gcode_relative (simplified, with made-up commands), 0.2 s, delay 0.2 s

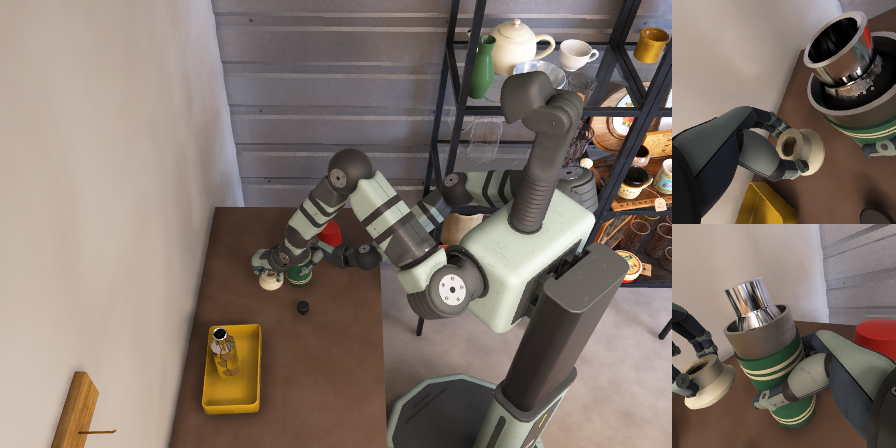R 524 245 73, 30 86 -41, 94 -33 1, 68, tips 13 -2 105, 18 82 107, 4 75 107, -10 76 103. L 514 338 107, 0 0 -100, -95 -31 0, 39, tips 13 -11 105, 20 -63 105, 5 -62 105, -8 -34 50. Base. Camera -346 823 1425, 51 -42 -76, -64 -77 0

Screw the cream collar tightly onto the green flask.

T1 G91 G1 X0.0 Y0.0 Z0.0 A0.0 B0.0 C0.0 S53.3
T2 G91 G1 X0.5 Y-14.4 Z36.7 A0.0 B0.0 C7.9 S23.9
T2 M100 (ring) 0.0 -1.0 -1.5
